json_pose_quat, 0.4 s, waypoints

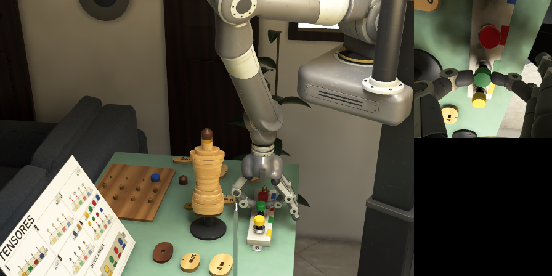R 237 174 62, -1 0 -100, -83 -56 0, 25, tips 0 -26 158, 30 96 176, 0 22 160, -30 95 176. Base. Camera -520 1336 981, 56 -69 -45, -78 -63 -1
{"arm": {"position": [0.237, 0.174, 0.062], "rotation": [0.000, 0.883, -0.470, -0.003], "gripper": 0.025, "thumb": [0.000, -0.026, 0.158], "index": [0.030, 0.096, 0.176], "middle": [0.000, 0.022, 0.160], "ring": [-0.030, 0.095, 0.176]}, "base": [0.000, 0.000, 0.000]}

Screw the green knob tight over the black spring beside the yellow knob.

{"arm": {"position": [0.236, 0.174, 0.060], "rotation": [0.000, 0.882, -0.470, -0.002], "gripper": 0.010, "thumb": [0.000, -0.023, 0.157], "middle": [0.000, 0.017, 0.158]}}
